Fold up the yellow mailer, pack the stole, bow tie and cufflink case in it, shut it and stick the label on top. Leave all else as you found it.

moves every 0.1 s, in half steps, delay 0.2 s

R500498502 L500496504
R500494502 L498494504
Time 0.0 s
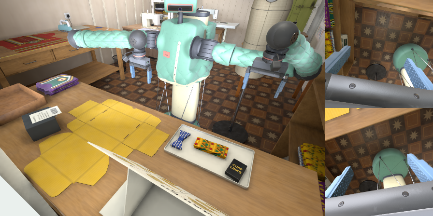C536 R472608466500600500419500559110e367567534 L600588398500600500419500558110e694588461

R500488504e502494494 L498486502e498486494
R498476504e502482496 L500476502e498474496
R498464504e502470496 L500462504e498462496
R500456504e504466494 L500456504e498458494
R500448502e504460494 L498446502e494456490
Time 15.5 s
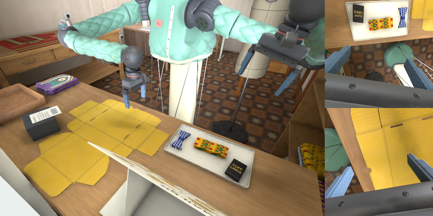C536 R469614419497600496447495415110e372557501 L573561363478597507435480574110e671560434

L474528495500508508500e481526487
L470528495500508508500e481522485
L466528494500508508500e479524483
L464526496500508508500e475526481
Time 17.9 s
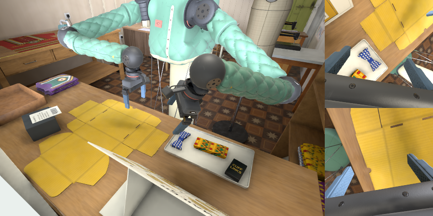C536 R469615419497600496447495415110e372557501 L508593363465590527489468594110e631588408

L437502521496516500500e442496467
L435500521496516500500e445496468
L437500521496516500500e443494469
L441498521496516500500e445492470
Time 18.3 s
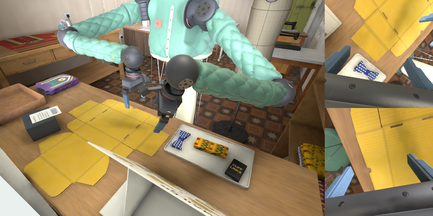C536 R469614419497600496447495415110e372557501 L494595367469590529500469595110e621587401

L443496521494516498500e445488470
L445496520494516498500e445486470
L447494520494514498500e445484470
L449494520494514498500e449484474
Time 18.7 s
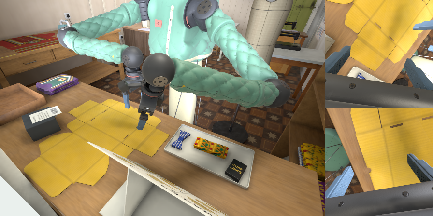C536 R469615419497600496447495415110e372557500 L482595371473592530511472595110e611584395

L451494520494514498500e447480474
L453494518494514498500e447476474
L457494518494514496500e451476476
L459492518492514496500e453478478
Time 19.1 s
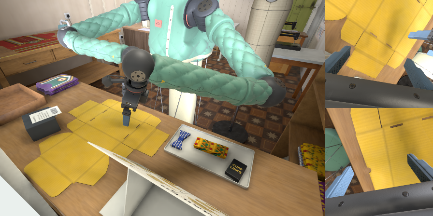C536 R469614419497600496447495415110e372557500 L471595374477593529521476595110e602579390

L461492518492514496500e453474478
L463494516492512496500e455474480
L467492514494512496500e457472482
L469492513494512496500e457470482
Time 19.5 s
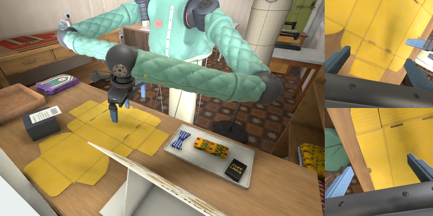C536 R469615419497600496447495415110e372557500 L463594377483595526530480593110e593573385

L470492511492510496500e459472484
L474492511492510496500e461474486
L476492511492510496500e461470486
L478492509492510494500e463472488
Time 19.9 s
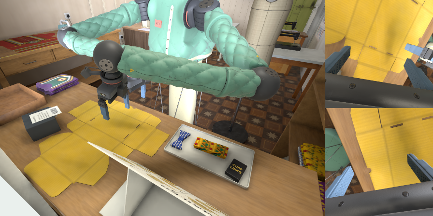C536 R469615419497600496447495415110e372557500 L456593379488597522537484592110e587566381

L478492507494508494500e465476490
L480492507494508496500e467472489
L484494507494508496500e472476491
L486492505492508496500e470474491
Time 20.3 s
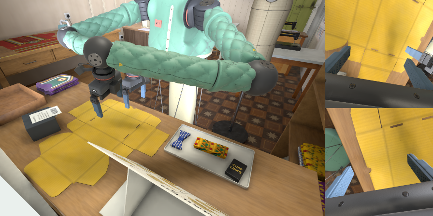C536 R469614419497600496447495415110e372557500 L452593381492598518542487590110e580560379

L486492503492506496500e474478493
L488492503494506496500e474478493
L488492505494506496500e476482495
L490492504494506496500e476482495
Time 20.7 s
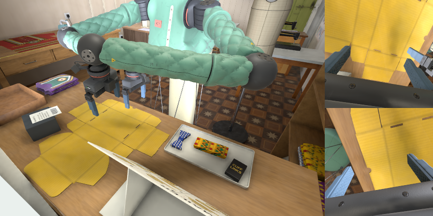C536 R469614419497600496447495415110e372557500 L449592381496599513547490588110e577553377

L492494502496504496500e476480495
L494494500496504496500e476480495
L494492500496504496500
L494492500496504498500e478486497
